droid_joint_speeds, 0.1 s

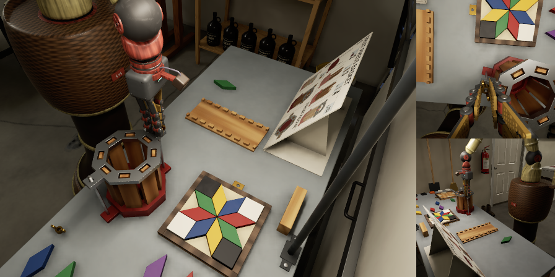R joints 21 20 30 95 2 35 150, 547 -189 196, 0 1 -100, 15 -99 -1, 15. Torso joints 356. Base. Camera 908 -548 719, -33 57 -75, 84 53 3

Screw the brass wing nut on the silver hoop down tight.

[-0.01, 0.00, 0.00, 0.00, -0.04, 0.00, 1.13, 0.64, 0.000, 0.000, 0.000, 0.00]
